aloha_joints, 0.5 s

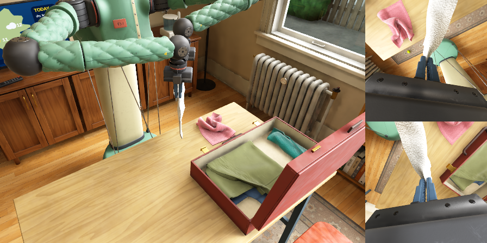R joints 95 36 -97 115 92 -85 -59, 650 -53 324, 0 0 -100, 67 74 0, 5. L joints 103 41 -105 134 93 -79 50, 504 79 323, 0 0 -100, -67 -74 0, 5. Torso joints 765. Base. Camera 1410 -603 939, -62 47 -63, 60 80 1
[1.798, 0.712, -1.834, 2.344, 1.624, -1.372, 0.864, 0.05, 1.659, 0.635, -1.692, 2.014, 1.612, -1.480, -1.035, 0.05, 0.765, 0.000, 0.000, 0.000]

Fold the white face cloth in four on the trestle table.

[1.791, 0.682, -1.825, 2.324, 1.624, -1.372, 0.803, 0.07, 1.658, 0.683, -1.693, 2.046, 1.605, -1.484, -0.970, 0.07, 0.765, 0.000, 0.000, 0.000]
